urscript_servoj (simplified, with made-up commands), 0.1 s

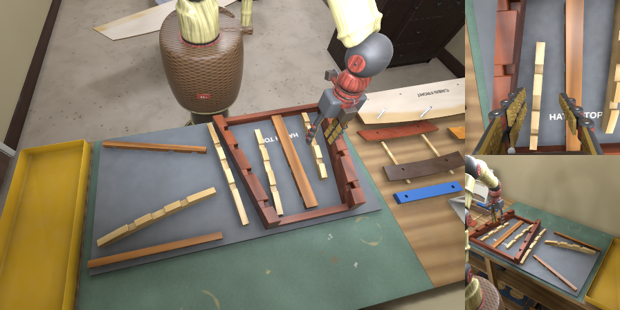R joints -36 29 18 84 0 49 27, 553 384 115, 1 0 -100, 18 -98 0, 56. Torso joints 246. Base. Camera 942 99 684, -51 2 -86, 4 100 1
servoj([-0.6348, 0.5054, 0.3150, 1.4594, -0.0076, 0.8523, 0.4631])
rq_move(147)
set_torso([0.246])
set_base([0.000, 0.000, 0.0000])

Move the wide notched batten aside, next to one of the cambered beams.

servoj([-0.6097, 0.4863, 0.3247, 1.4826, -0.0069, 0.8381, 0.4378])
set_base([0.000, 0.000, -0.0001])
